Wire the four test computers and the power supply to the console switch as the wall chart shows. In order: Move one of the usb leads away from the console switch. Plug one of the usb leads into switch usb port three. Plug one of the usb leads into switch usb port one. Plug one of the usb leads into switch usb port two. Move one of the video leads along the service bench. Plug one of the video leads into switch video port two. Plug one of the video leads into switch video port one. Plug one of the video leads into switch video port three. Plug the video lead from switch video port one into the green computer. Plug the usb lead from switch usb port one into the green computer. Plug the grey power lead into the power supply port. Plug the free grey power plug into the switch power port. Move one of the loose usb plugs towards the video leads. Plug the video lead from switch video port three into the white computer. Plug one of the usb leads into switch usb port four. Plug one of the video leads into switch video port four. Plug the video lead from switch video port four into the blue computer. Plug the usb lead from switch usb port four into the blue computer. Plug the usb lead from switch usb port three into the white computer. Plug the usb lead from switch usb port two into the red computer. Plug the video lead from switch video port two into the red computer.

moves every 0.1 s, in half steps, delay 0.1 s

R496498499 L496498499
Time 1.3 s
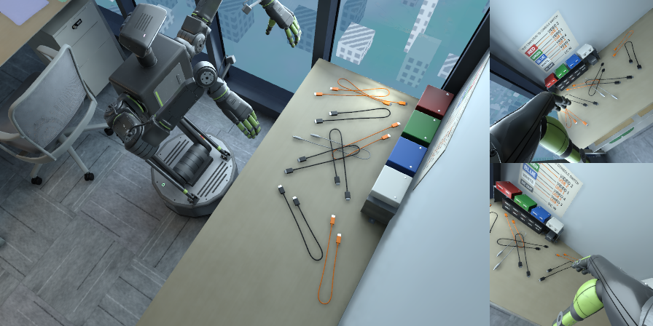C564 R478782421499600500582500443096t515488623i521606624m504606625r487607622l472604602e400767398 L513791520500600501418500557096t515512623i521394624m504394625r487393622l472396602e463772598

Lm500502500
Li498500500m500519499r500511501l500502501
L497496499i496500500m500544485r500542494l502524507
R497498499 Li495500500m502556462r502564467l506554496
Lm502543456r503553448l507562468
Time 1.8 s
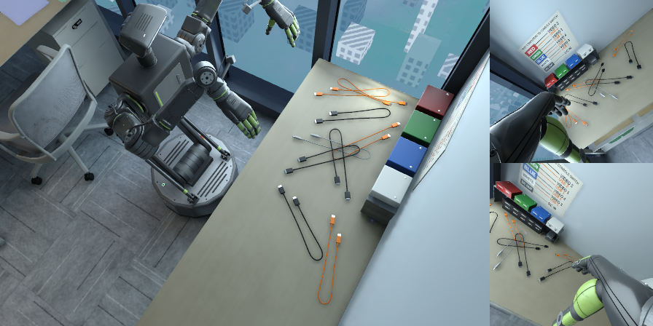C564 R478782421499600500582500443096t515488623i521606624m504606625r487607622l472604602e400767398 L513791520500600501418500557087t515512623i518395624m504426618r487421621l473409608e463772598

Li498500500m502519468r502524454l504539454
Lm501505486r501504475l502513462
Lm500501494l500499484
Lm500500495r500500498l501500495
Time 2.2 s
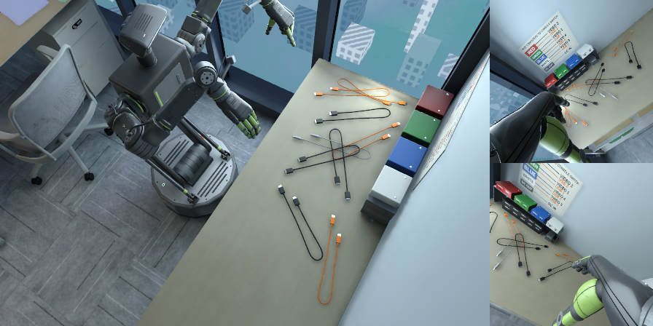C564 R478782421499600500582500443096t515488623i521606624m504606625r487607622l472604602e400767398 L513791520500600501418500557071t515512623i516395624m506457579r490460569l478461563e463771598

R496494499 L496494499r500500498
R496482499e500484500 L496482499l500500498e500486500
R496466499e500468500 L497466499l500500499e501468502
R497452499e501456502 L497452499e500456500
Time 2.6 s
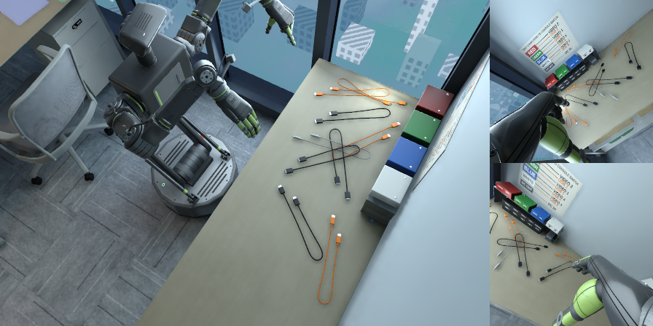C564 R478779421499600500582500443096t515488623i521606624m504606625r487607622l472604602e400766398 L513789520500600501418500557072t515512623i516395624m506456574r490460566l479461560e463770598

R497448499e501454504 L497446499e499454498
R496448499e501454504 L496448499e499454498
R496450501e501454502 L496452501e500456500
R496454501e501456502 L496454501e500456500
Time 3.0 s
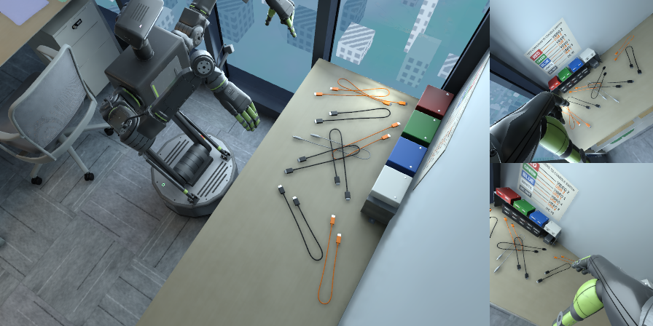C564 R478768421499600500582501443096t515488623i521606624m504606625r487607622l472604602e400756399 L513778520500600501418500557072t515512623i516395624m506456574r490460566l478461560e463760597

R497458499e500460500 L497456499e500460500
R496460499e500462500 L496458499e500462500
R496462499e502462499 L496462499e500464500
R496462499e502462499 L496462499e501462502
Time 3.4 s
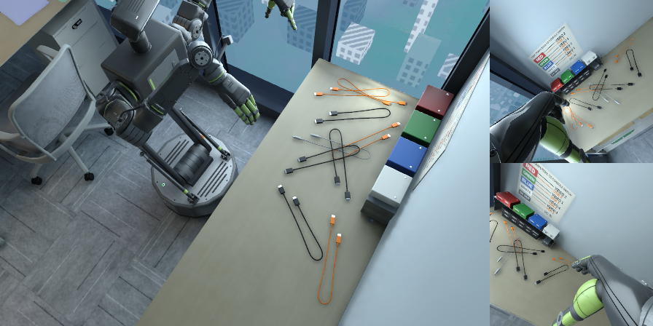C564 R478760421499600500582500443096t515488623i521606624m504606625r487607622l472604602e400747399 L513769520500600501418500557072t515512623i516395624m506456574r490460566l478461560e463751597

R496470499e501466496 L497470499e503468503
R497484499e501480496 L497482499e503482503
R497494499
hold
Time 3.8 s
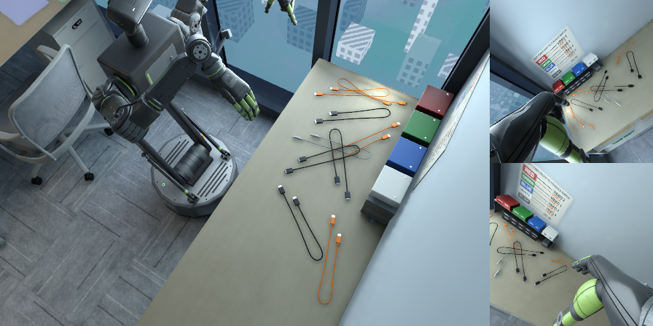C564 R479755421499600500582500443096t515488623i521606624m504606625r487607622l472604602e400740398 L513765520500600501418500557072t515512623i516395624m506456574r490460566l478461560e463745598

hold
hold
L496496499
B499505493
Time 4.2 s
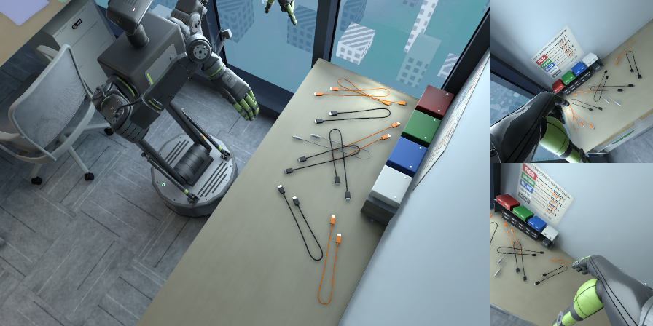C564 R478755421499600500582500443096t515488623i521606624m504606625r487607622l472604602e400741398 L513765520500600501418500557072t515512623i516395624m506456574r490460566l478461560e463745598

B498515480
B498527463
B498537449
B497545438
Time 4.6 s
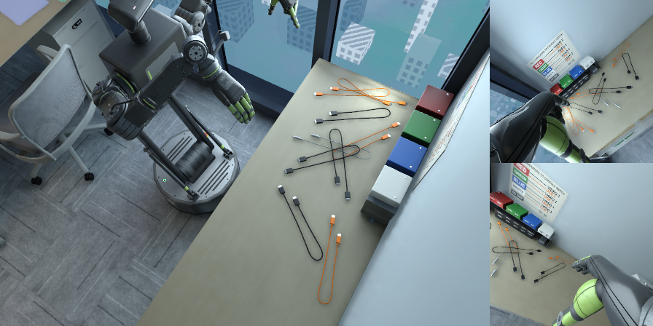C564 R475755420500600500578500437096t515488623i521606624m504606625r487607622l472604602e397741403 L517764516500600501422500563072t515512623i516395624m506456574r490460566l478461560e471745598

B497549432
B497550431
B497546436
B497541443
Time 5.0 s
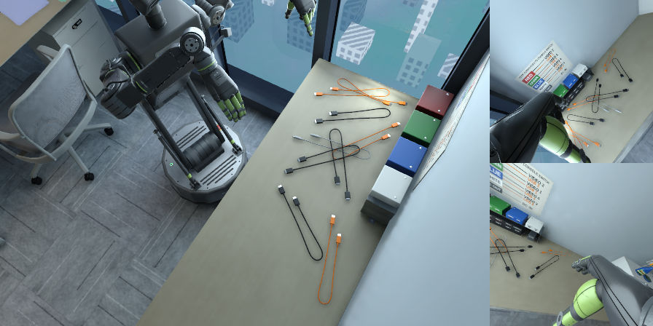C564 R470755422499600500564500423096t515488623i521606624m504606625r487607622l472604602e388741419 L530765508500600500436500577072t515512623i516395624m506456574r490460566l478461560e499745596

B498531456
B498520471
B499509488
B500502498
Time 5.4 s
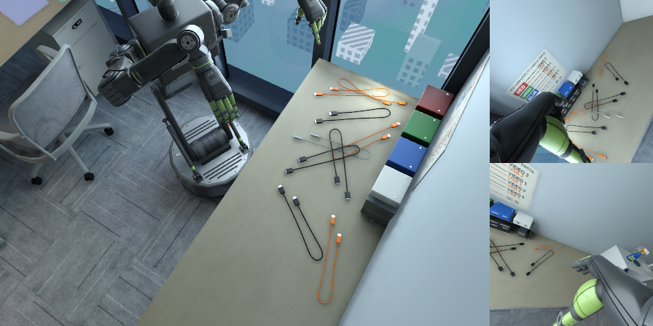C564 R466755422499600500554500416096t515488623i521606624m504606625r487607622l472604602e383741430 L536765501500600501446499584072t515512623i516395624m506456574r490460566l478461560e518744591

B500500499
L497498503 B500501497
R502498506 B500503496
B499505495
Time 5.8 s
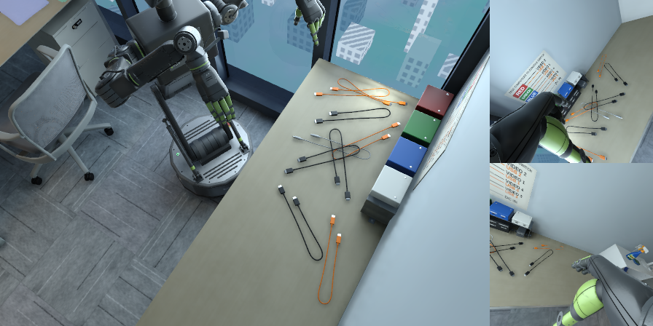C564 R464755421500600500554500416096t515488623i521606624m504606625r487607622l472604602e383741431 L534764499500600501446500584072t515512623i516395624m506456574r490460566l478461560e519745591

B499506493
B499506492
B499506491
B499507490
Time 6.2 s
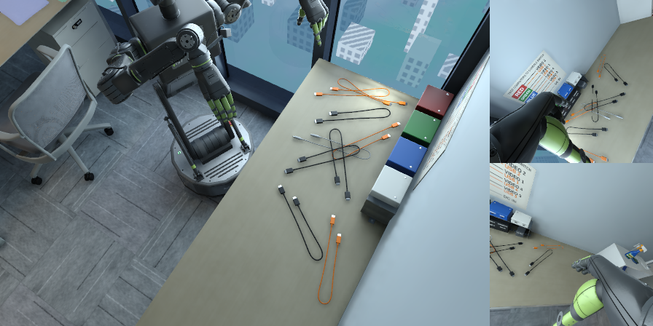C564 R465755423499600500552500415096t515488623i521606624m504606625r487607622l472604602e383740433 L537765499500600500448500585072t515512623i516395624m506456574r490460566l478461560e522745590

B499508488
B499509488
B499509487
B499510487
